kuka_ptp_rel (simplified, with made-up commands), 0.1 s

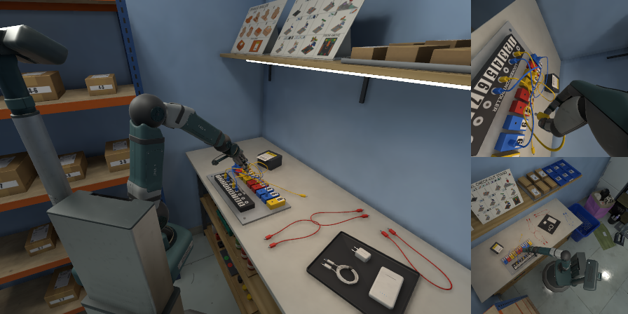R joints 24 4 125 3 -46, 520 -219 190, 11 -52 -84, 98 20 0, 1, tips 16 36 124, 16 59 125, 7 45 63. Torso joints 603. Base. Camera -438 -438 742, 86 25 -45, 26 -96 -3

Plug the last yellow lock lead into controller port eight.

PTP_REL {A1 0.22, A2 0.72, A3 1.55, A4 -0.91, A5 -0.56}
GRIP(0.0)
